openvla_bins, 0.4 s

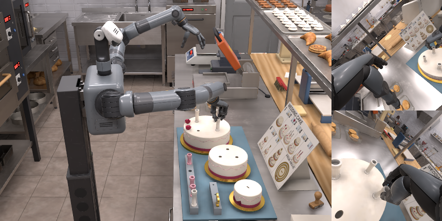R 283 40 2040, 3 90 44, 79 -29 55, 15, tips 17 29 124, 25 60 124, 6 61 124, -13 42 57. L 158 -379 2221, 1 90 44, -99 -6 14, 96, tips 17 13 122, 29 -106 123, 6 -107 125, -18 -107 121. Base. Camera 1138, -2 -89 -45

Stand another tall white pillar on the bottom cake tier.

128 120 124 128 128 128 48 127 118 130 128 132 129 128 134 130 128 128 128 128 128 128 128 128 128 255 128 128 128 128 128 128 128 128 128 128 128 128 128 128 128
